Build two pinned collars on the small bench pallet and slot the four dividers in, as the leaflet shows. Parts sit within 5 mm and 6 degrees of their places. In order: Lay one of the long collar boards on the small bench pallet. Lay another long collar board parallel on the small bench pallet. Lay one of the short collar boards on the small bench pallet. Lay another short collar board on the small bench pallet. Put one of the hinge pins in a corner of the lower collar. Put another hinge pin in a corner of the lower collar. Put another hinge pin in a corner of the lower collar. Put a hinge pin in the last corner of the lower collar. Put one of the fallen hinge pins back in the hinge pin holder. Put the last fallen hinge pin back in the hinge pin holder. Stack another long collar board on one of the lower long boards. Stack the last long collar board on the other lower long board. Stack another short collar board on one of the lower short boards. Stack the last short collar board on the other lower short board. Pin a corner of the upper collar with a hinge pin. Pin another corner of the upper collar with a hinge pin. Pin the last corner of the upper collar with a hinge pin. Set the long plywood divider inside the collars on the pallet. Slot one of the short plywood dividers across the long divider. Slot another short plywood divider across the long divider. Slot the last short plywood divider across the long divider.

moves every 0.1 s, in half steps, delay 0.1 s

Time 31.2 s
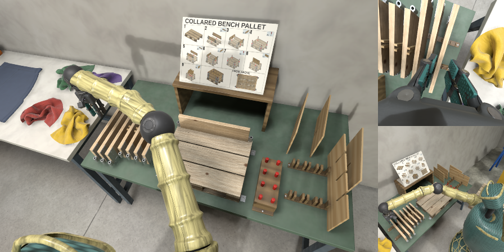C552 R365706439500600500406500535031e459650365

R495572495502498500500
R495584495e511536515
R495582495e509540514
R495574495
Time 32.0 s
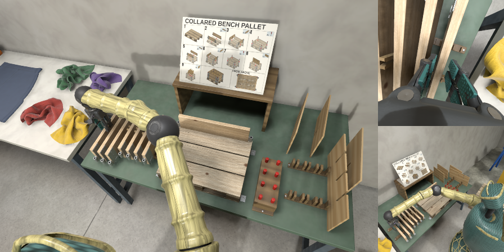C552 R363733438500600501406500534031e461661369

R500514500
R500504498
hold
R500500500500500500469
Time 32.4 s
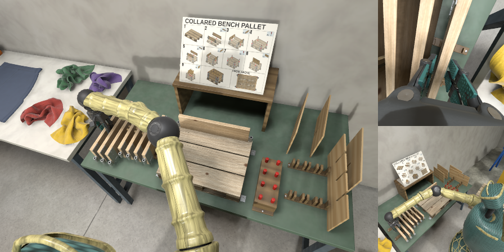C552 R363736438500600501406500534031e461662370

hold
hold
hold
hold
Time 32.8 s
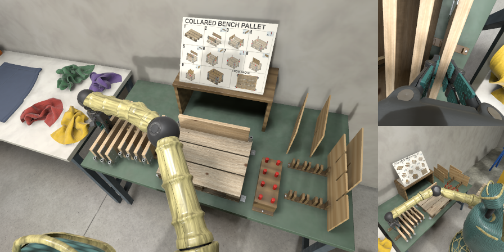C552 R363736438500600501406500534018e461662370

hold
R500486500
R500470500e502492498
R500444500
R500422500
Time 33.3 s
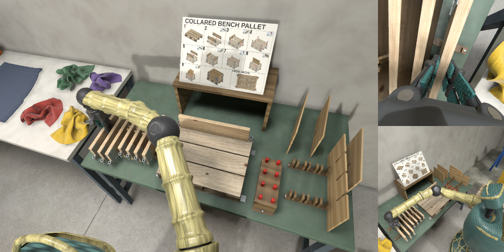C552 R363730438500600500406500534018e461660369

R500410500
R500410498e495462487
R503410497e499464487
R508410494500504500500
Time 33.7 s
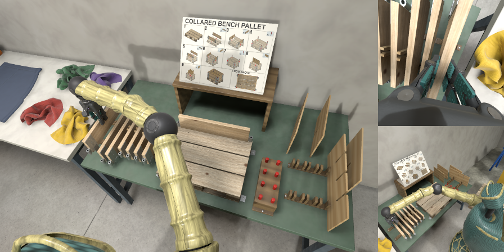C552 R363712438500600500406500534018e461652366

R524418483500512500500
R542434468502518500500
R565450455502528500500e592440494
R581460442500536500500e608442492
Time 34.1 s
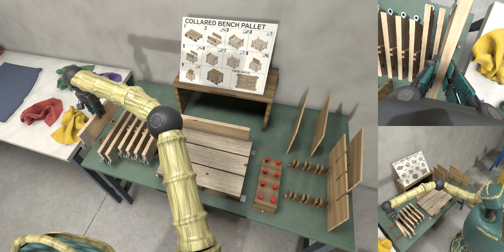C552 R372698432500600501412499547018e472640364

R586468437498538500500
R586470435498538500500
R586470435500538500500
R588468436500538498500e600446465
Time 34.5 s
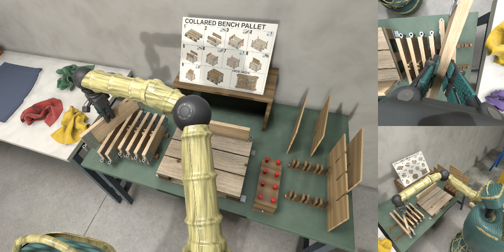C552 R390692418499600501429499570018e495627359

R588470436498538498500
R588476436498540500500
R589486434500540500500e594458454
R591498432500540498500e593466453
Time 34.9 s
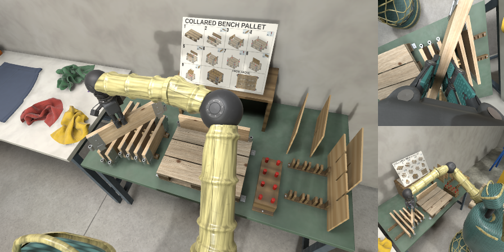C552 R409687405499600501452499588018e516617350

R589510434498538498500
R586516435498538500500
R586518435498540500500
R589518434498540498500e580482446
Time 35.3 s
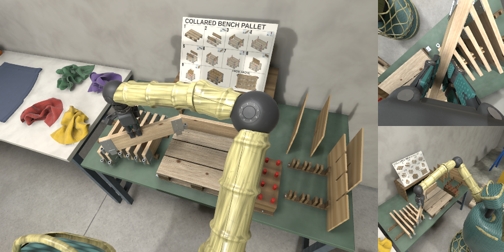C552 R427690391499600501480499598018e534611340

R589520434498538498500e580486444
R587520433500538498500e579488440
R587518433500540498500
R584518435498538498500
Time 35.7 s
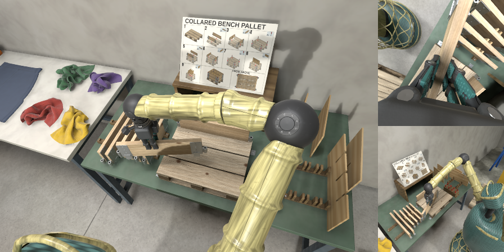C552 R446695377500600501509499600018e552608327

R581516440498534500500
R574516445498530500500e566502443
R562514452498522498500e555508455
R554518459498512498500
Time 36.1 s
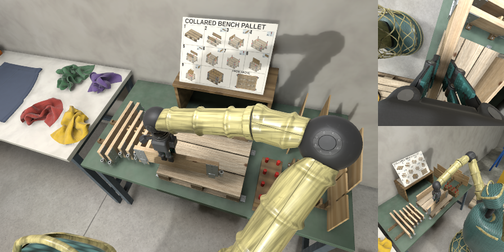C552 R462699365499600501531499595018e566608314

R552532460
R554550459500502498500
R544562467e538528486
R530564474e526528502
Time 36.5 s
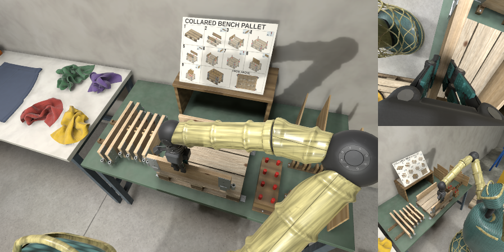C552 R473709358500600501534499594018e576613308

R516554485
R508536494500500498500
R500520498
R500508500
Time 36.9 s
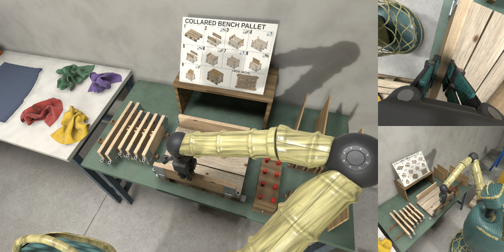C552 R475719356500600502534498594018e578616310

R500502500
hold
R498496500
hold
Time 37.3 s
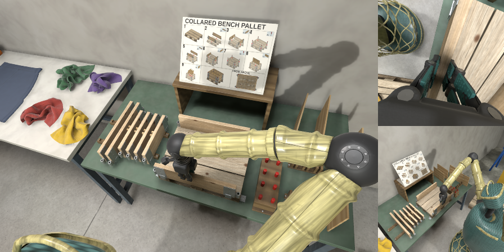C552 R475719356500600502534499594018e577616311

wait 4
R496496499
hold
hold
hold
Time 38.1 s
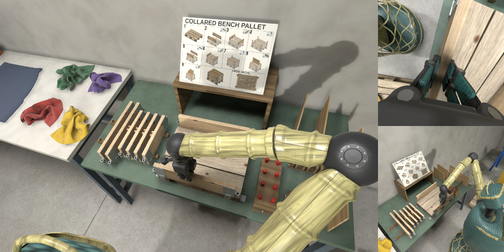C552 R475719356500600502533498594018e577616311

R503500507
R505504513
R507506516
R506508512
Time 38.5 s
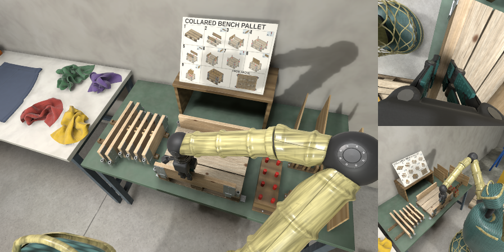C552 R476720358500600501533499594018e577617312

R501508504
R500508500
R500504500
R500502500500500498512
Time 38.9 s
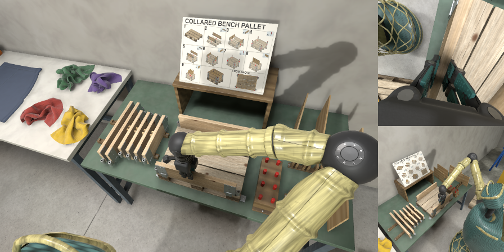C552 R476722359500600501533498594018e577617313

R498500500
R498500500500500500500
hold
hold
